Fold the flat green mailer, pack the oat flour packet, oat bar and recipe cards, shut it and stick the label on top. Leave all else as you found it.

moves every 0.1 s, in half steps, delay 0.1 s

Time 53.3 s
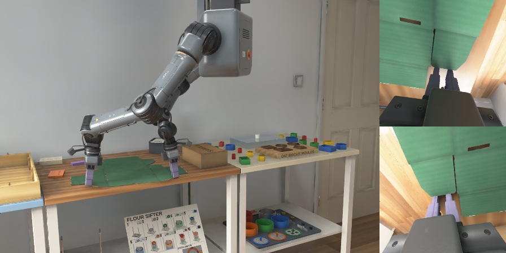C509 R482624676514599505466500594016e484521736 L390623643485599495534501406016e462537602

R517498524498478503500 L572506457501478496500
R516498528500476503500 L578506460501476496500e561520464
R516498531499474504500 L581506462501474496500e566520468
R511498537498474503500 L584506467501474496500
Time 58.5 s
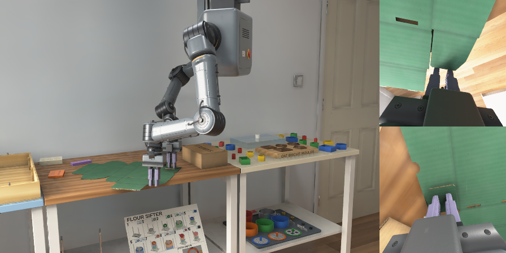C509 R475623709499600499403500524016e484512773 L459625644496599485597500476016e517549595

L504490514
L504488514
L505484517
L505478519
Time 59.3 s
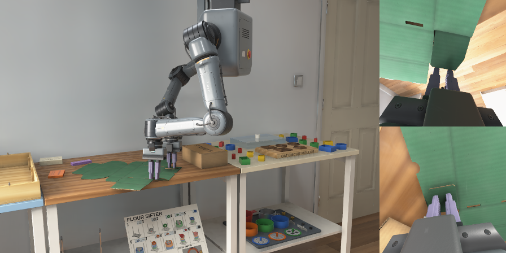C509 R475623709499600499403500524016e484512773 L459615647497599485597500476016e528551610

L518476565515500497500
L522488576517502495500
L520498572517500495500
L516504564515500497500
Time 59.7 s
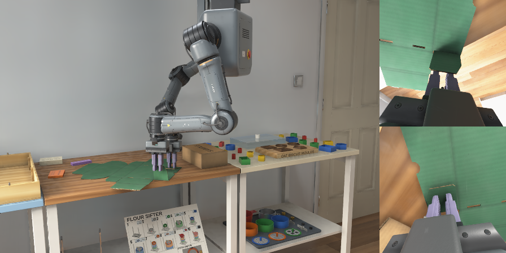C509 R475623709499600498403500524016e484512773 L463612663499600497597500476016e533552621

L516520561
L515534552504500498500
L513542536
L511542524
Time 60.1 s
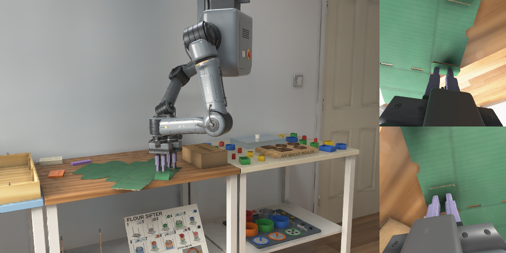C509 R475623709499600498403500524016e484512773 L465618673500600500597500476016e523553614

L507530508
L504516501
hold
L503502500
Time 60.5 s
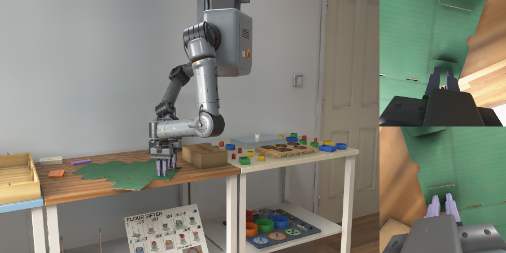C509 R475623709499600498403500524016e484512773 L466622674500600500597500476016e517553610

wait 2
R505476507 L498456499
R501432508 L494416495
R489406514e481446521 L485412493500500500500
R475412519e481442524 L464426484e545486594
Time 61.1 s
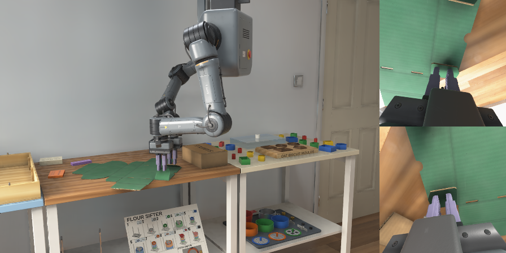C509 R475613711500600499403500524016e482506776 L465611673501600501597500476016e532552629

R453444537e494452531 L437454473e498496552
R436476559e504464534 L415480472e458508521
R426494571503500500500e506472531 L403496472496500502500
R425502573503500500500e504478521 L402506469
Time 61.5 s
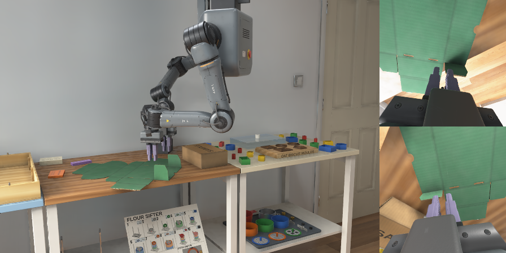C509 R462603723500600501403500524016e482497783 L447603667500600500597500476016e526553637

R427514573506500499500 L405514466493500502500
R432522574510500497500 L406522467490498503500
R430524572510500497500 L406524464489498504500
R430526572510500497500 L408524465489500504500
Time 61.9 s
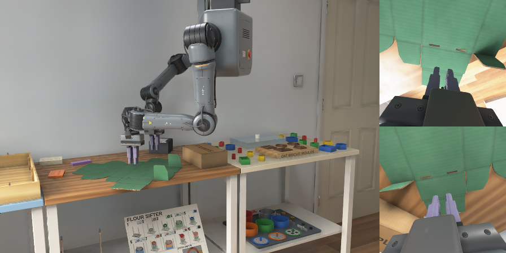C509 R448606737502600505403500524016e481495783 L429606661499600494597499477016e506555633

R433528575510500497500 L409526467490500503500
R437530567510500497500 L415530469492500504500
R454550545507500501500 L439548480495500503500
R475570521504500501500e494540447 L468568492
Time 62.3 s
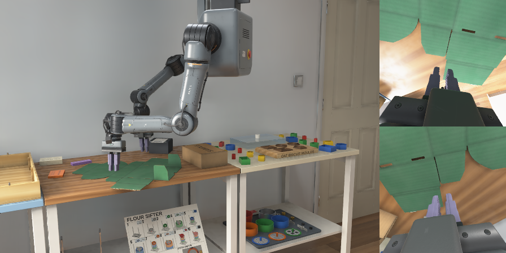C509 R433613752504599512403501524016e479500775 L409613654497599487597500477016e487552624

R492560507 L493560499
R496536499 L500536503
R500522497 L505522507
R503516492 L508516509500500500500
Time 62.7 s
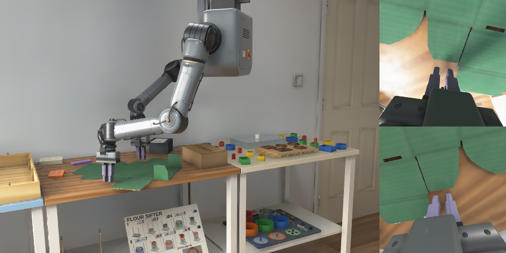C509 R431624753504599513403500524016e479506767 L407624654497599487597500477016e482551619

R501508483 L509510515
R497504475 L507504523
R496502476 L505502522
R497498488 L504500514
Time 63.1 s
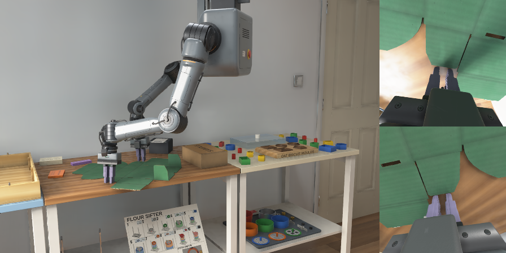C509 R431624751504599514403500524016e478506765 L408625656497599486597500477016e482551620

R497494488 L503498512
R496488486 L503498512
R495482483 L503496512
R496480482 L503496515
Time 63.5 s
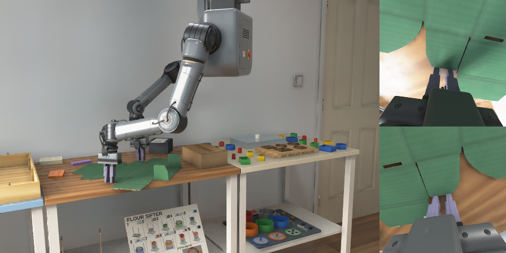C509 R431622751504599515403500524016e478505766 L408624656497599485597500477016e482551620

hold
R498496483
hold
hold
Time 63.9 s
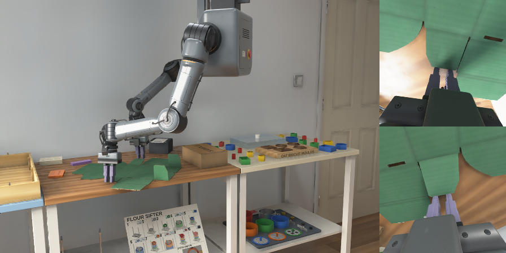C509 R431621751504599515403500524016e478504766 L408624656497599485597500477016e482551620

R495488478 L504498514
R492474471494498501500
R491466460492498501500 L503500510
R490468451490500503500 L501502506
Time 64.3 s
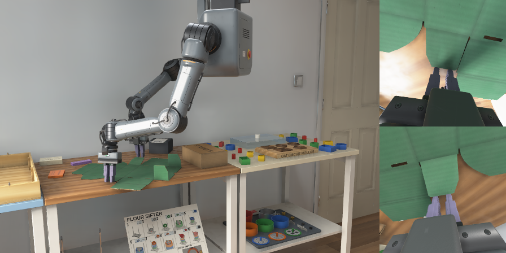C509 R430617749504599515403500523016e477501767 L408624656497599485597500477016e482551620

R487476436486500504500 L502504501
R485486422482500504500 L503504500
R488500422482500504500 L503502500
R486506433485500503500
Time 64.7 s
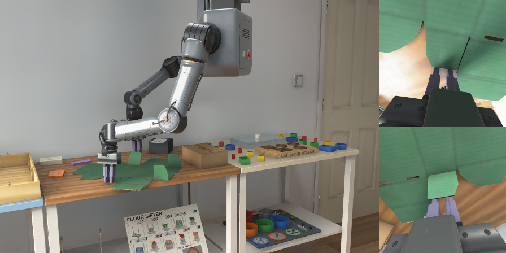C509 R427612735501600505403500523016e476500765 L408625656497599486597500477016e482551620

R486520440490500503500
R487534446496500502500
R491542457
R494540475
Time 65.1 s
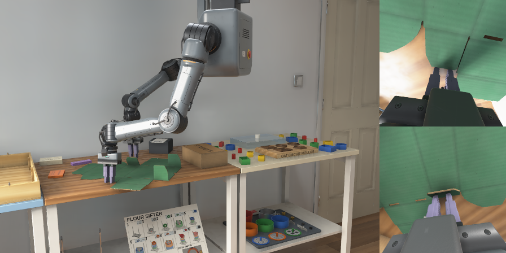C509 R424617724500600500403500523016e475506754 L408624656497599486597500477016e482551620

R497528490
R500518497
R507516501 L500502500
R513520503 L503504500
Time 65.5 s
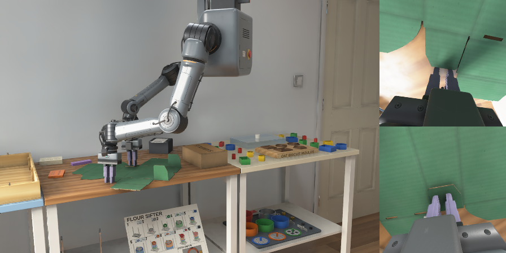C509 R424622722500600500403500523016e476509749 L408625656497599486597500477016e482551620

R516522502 L507504508
L509504515
L506500515
L504498514
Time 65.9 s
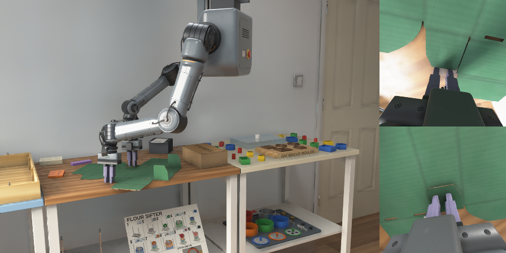C509 R424623722499600499403499523016e476509751 L408624656497599485597500477016e482551620

L504492514
L504488514
L506486515
L506482518
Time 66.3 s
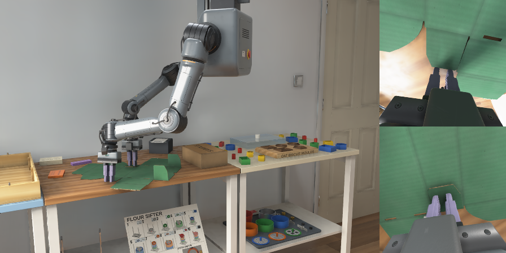C509 R424623722499600499403499523016e477509751 L408623656497599485597500477016e483551621

L507476523
L510472529
L513470538508500499500
L516470548511500499500
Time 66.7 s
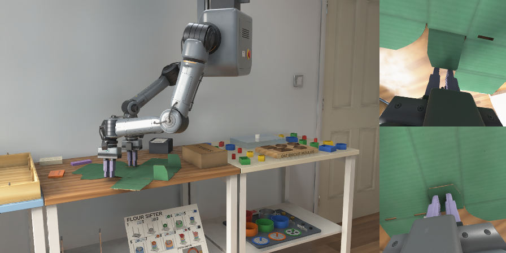C509 R424623722499600499403499523016e477509751 L408615659497599485597500477016e485552625

L519478563512500497500
L523490571515500497500
L524500570517500495500
L522508563514500496500
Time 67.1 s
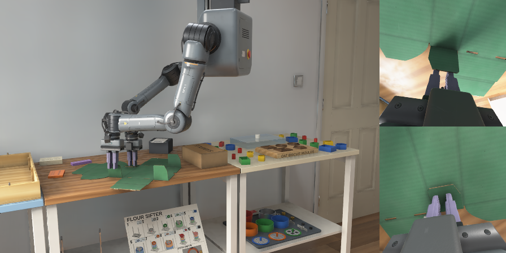C509 R424623722499600499403499523016e477509751 L411611671498600494597500477016e488552634

L519522560510500497500
L518536552
L514542537
L510542523
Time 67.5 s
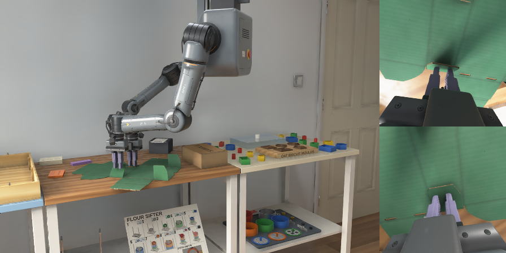C509 R424623722499600499403499523016e477509751 L414618684500600499597500477016e485551635

L507530511
L508518503
hold
hold
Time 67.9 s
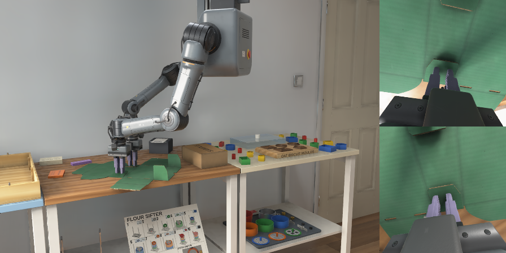C509 R424623722499600499403499523016e477509751 L414622686500600500597500477016e483551634

hold
hold
hold
L507504498
L508504499
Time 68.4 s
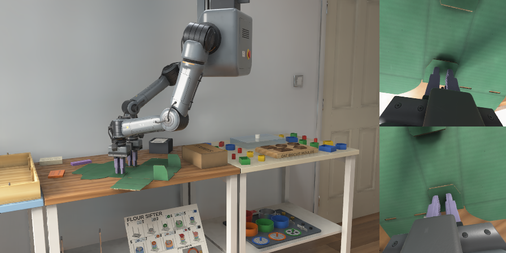C509 R424623722499600499403499523016e477509751 L415622686500600500597500477016e483551634

hold
hold
R513480503e491478518 L507458495501500498540
R512438501502498497540 L507414491501500498540
R500412500501500498540 L510404490500500500540
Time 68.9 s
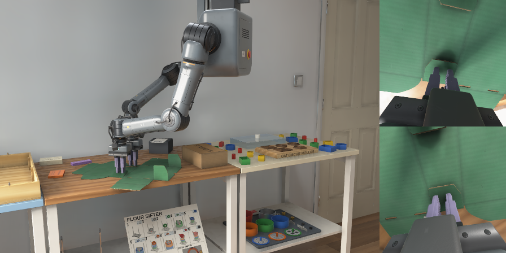C509 R426617722500600500403500523016e475504756 L416613685500600501597500477016e488552638

R502416491500500500540 L521418483499500502540
R529452470500500500540 L555452469497500500540
R558488449500500500535 L586484459498500499540
R571506439 L600498454498502499540
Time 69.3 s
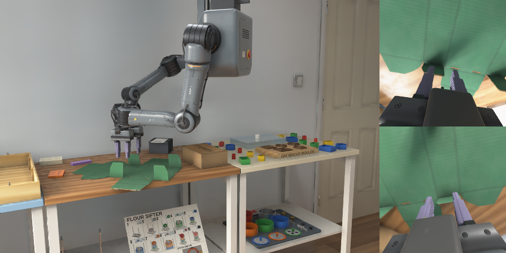C509 R429605717500600500403500523056e474499763 L424602680500600500597500477052e504554643

R570512438e503514490 L599500458500500500535
R562522444e502518478 L595500460500500500500
R553536452 L597500457e600488457
R532560472 L597500457e596484449
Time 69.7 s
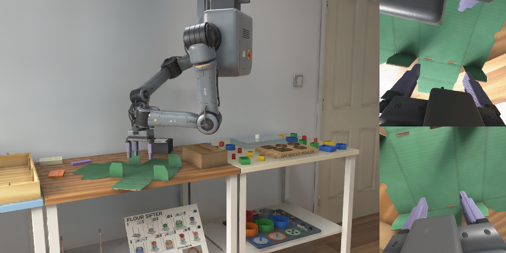C509 R445610703500600500403500523070e475503759 L449601670499600500597501477094e527553636

R513578487 L592504461e586480449
R501562498 L563528476
R499536502 L531554486
R496520502 L508572496
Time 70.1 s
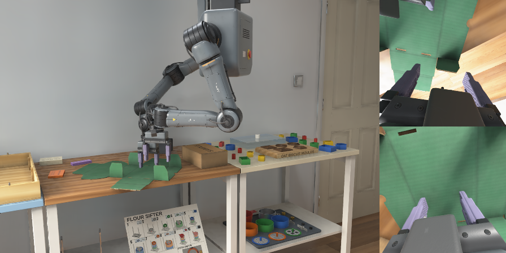C509 R447623702500600500403500523070e478510754 L463607664500600500597500477094e537550622

R500516500 L503574500
R509520502 L501546498
R516528505 L498516499
R518530506
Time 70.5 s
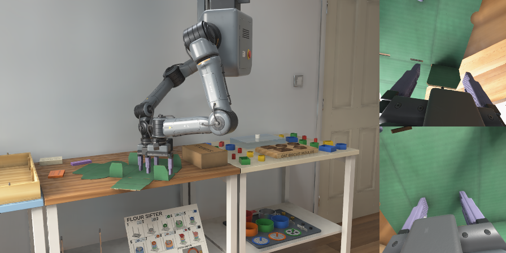C509 R446624702500600499403500523070e478511753 L463617663500600500597500477094e530551611

R518532506
hold
L507500501
hold
hold
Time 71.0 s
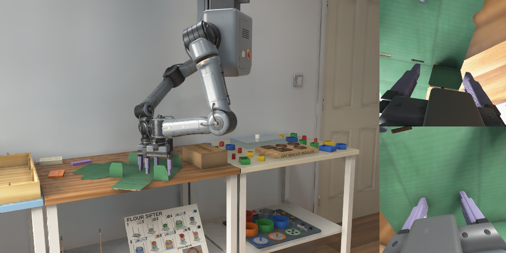C509 R446624702500600499403500523070e478512754 L463617664500600500597500477094e530551611

hold
L507498501
hold
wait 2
L496496502
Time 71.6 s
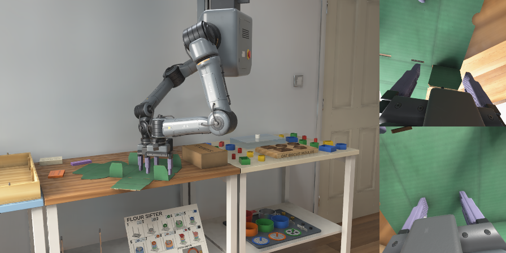C509 R446624702500600499403500523070e478512754 L463617664500600500597500477094e531551612

L486492504
L483484505
L483478505
L478474508
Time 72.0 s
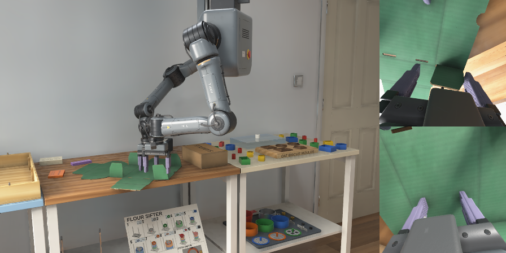C509 R446624702500600499403500523070e478511754 L460615664500600500597499477094e531552619

L473472509
L464472510
L457476512
L454482512
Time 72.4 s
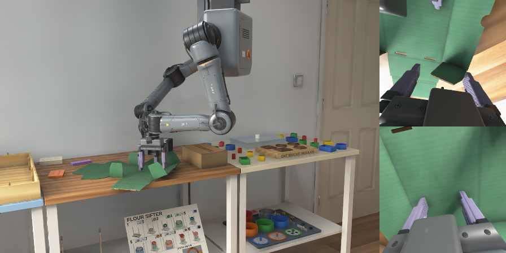C509 R446624702500600499403500523070e478511754 L454609666502600500597498477094e530553630

L452488513
L449494513
L449500513
L454508512
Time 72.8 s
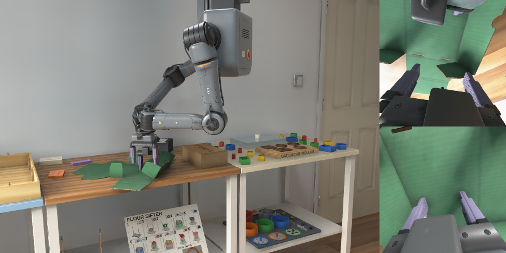C509 R446624702500600499403500523070e478512754 L442606669501600500597499477094e520554635

L461512510500502503500
L482514504
L501514498
L517504495
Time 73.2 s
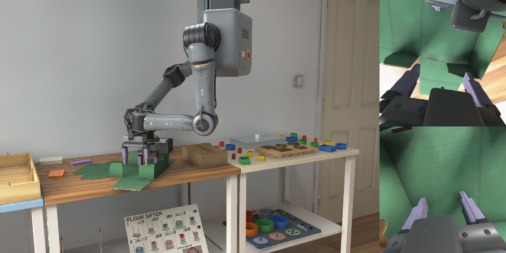C509 R446624702500600499403500523070e478512754 L436607670501600500597499476094e515555635

L531496494
L545494492
L549494490
L522480495
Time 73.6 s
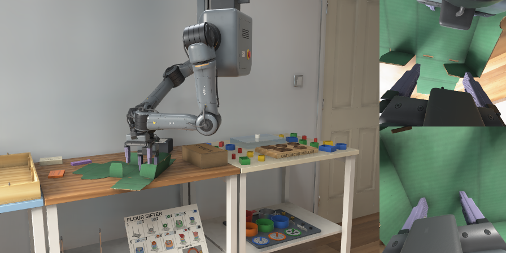C509 R446624702500600499403500523070e478512754 L442605669500600500597499476094e522554635

L483462505
L445468515e453502527
L423488521
L414498521
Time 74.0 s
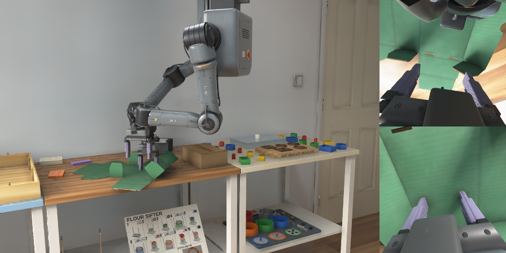C509 R446624702500600499403500523070e478512754 L432599671500600500597500476094e513554640

L416502523
L424508519
L436518516
L464542510
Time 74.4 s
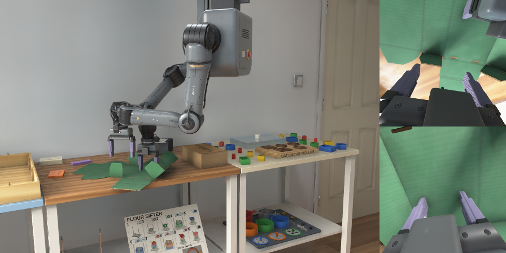C509 R446624702500600499403500523070e478512754 L416600675500600500597500476094e494553642

L492564504
L507574501
L508570499
L508544499
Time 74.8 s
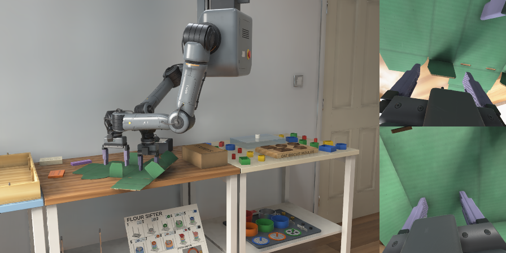C509 R446624702500600499403500523070e478512754 L412614676500600499597500476094e489553634

hold
hold
L506502499
L508502499
L518496496
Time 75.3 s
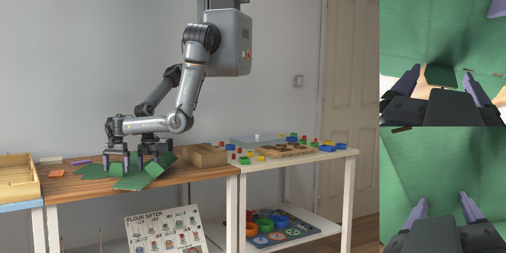C509 R446624702500600499403500523070e478512754 L413617676500600500597500476094e489553633

L529492495
L529486495
L528482494
L533480493
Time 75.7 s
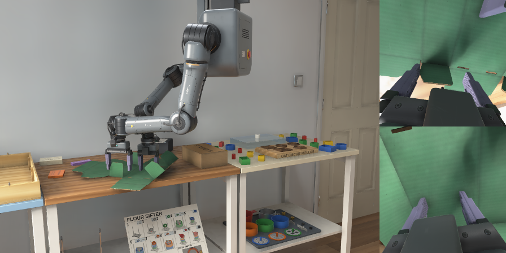C509 R446624702500600499403500523070e478512754 L416614676499600500597501476094e495554634

L540480491
L546482488498502496500
L550486486498506496500
L545494485498512496500
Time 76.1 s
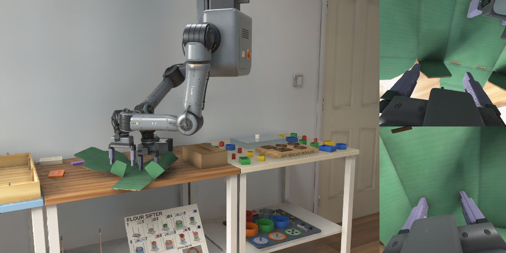C509 R446624702500600499403500523070e478512754 L423607674498600501597502474094e503555635

L539500483498518496500
L536502483499520494500
L536504483498522493500
L535508484497522495500
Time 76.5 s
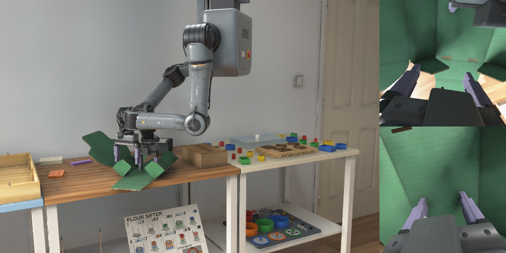C509 R446624702500600499403500523070e478512754 L428605671498600501592502460094e509555637

L534510483497522495500
L535510482498522493500
L536512483499522494500
L542516485498514496500
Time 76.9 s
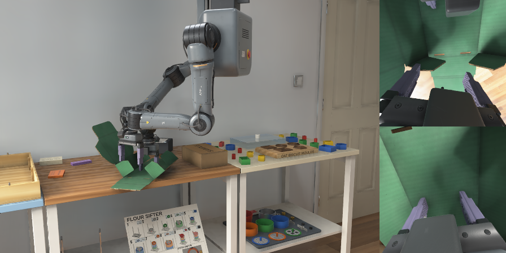C509 R446624702500600499403500523070e478512754 L432605668498600501585502448094e514555637

L548522487
L541530489
L529534492
L517530495
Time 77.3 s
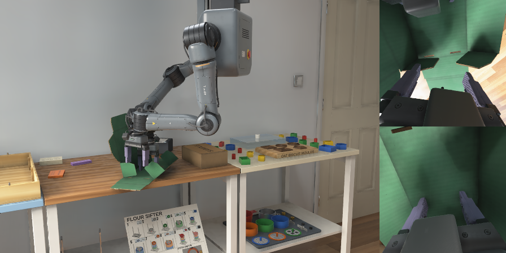C509 R446624702500600499403500523070e478511754 L439607666497600501583503444092e519554633

L511526496
hold
hold
R518486506501500498524
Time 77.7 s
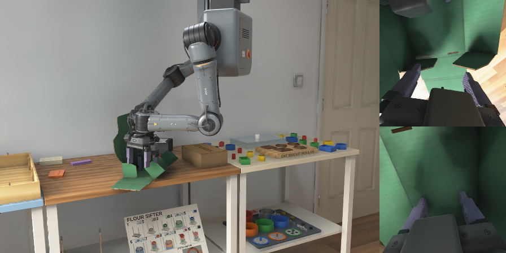C509 R446624702500600499403500523070e478511754 L439607665496600502583504444092e520554632

R518442506
R509406507e484446546
R510398513e484440549
R534412522
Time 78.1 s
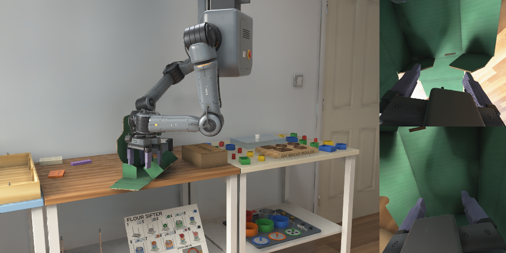C509 R450608704500600500403500523094e476502763 L440609665497600502583503444093e520555632

R555430533
R568456549
R574484558
R566510555500502500500
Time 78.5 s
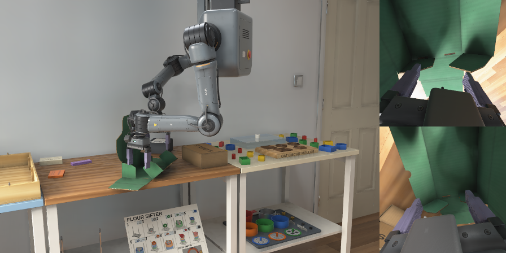C509 R462597712500600500403500523094e480498778 L440608665497600501583503444093e519555632

R549532541
R528556522
R507566508e509530489
R479538507
